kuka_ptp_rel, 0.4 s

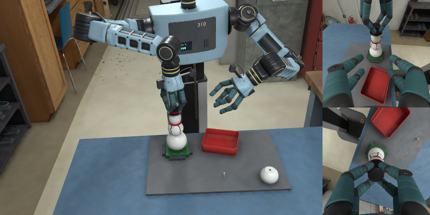R joints -56 138 64 112 -68 79 -135, 428 -145 213, 0 0 -100, 96 29 0, 8, tips 20 -12 130, 19 12 130, -19 7 129, -19 -9 129. L joints 42 33 -35 108 -86 79 -133, 440 13 212, -7 -82 -57, -100 9 0, 55, tips 19 36 131, 19 -35 131, -19 -35 131, -19 35 131. Torso joints 761. Camera 1404 -281 863, -83 8 -55, 15 99 -8

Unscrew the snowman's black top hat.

R: PTP_REL {A1 -0.20, A2 0.06, A3 0.27, A4 -0.25, A5 0.08, A6 0.17, A7 -18.30}
R: GRIP(0.0)
L: GRIP(55.0)
